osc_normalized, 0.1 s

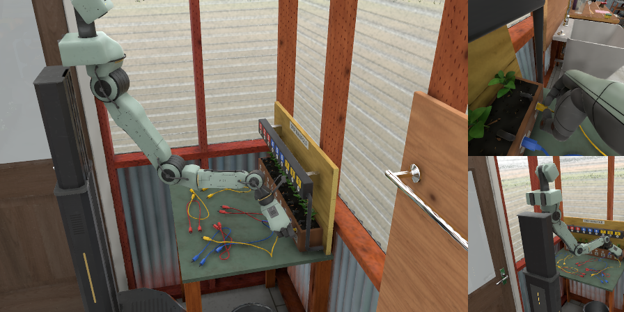R 716 -299 71, 47 19 -86, 0 -98 -21, 1, tips 18 40 129, 24 67 132, 8 54 76, -13 52 68. Base. Camera 235 -1622 1121, 17 88 -45, 98 -20 -2

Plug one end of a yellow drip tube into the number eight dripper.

[0.000, 0.000, 0.000, 0.000, 0.000, 0.000, 0.97, 0.000, 0.000, 0.000, 0.000, 0.000, 0.000, 0.000, 0.000, 0.000, 0.000, 0.000, 0.000, 0.000, 0.000, 0.000]
